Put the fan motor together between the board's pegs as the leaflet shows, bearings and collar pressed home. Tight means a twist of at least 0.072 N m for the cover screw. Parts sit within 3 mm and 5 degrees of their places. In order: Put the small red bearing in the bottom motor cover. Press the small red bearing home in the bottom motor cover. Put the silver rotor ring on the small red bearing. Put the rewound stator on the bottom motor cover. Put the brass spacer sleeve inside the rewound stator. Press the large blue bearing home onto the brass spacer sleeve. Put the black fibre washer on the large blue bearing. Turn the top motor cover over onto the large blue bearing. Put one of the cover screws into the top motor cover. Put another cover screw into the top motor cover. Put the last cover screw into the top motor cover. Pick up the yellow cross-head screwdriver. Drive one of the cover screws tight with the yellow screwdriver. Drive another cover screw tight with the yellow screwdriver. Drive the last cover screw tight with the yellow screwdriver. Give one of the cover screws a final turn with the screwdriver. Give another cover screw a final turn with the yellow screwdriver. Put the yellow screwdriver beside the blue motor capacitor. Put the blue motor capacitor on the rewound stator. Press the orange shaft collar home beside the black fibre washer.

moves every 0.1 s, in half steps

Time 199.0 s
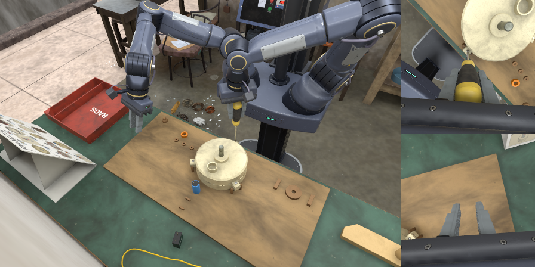C549 R431661397476594475428500570024e444604490 L519655402501600500400501494029e591567390

L504504502500618500500
L504504502501624502500e503528462
L504504499501624502500
L504504499501624502500
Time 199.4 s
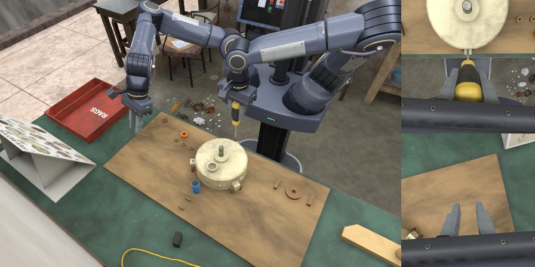C549 R431661397476594475428500570024e444605490 L520655402500600500423500564029e592572383

L504504499501626502500
L504504499500624500500
L504504499500624500500
L504504499500626500500
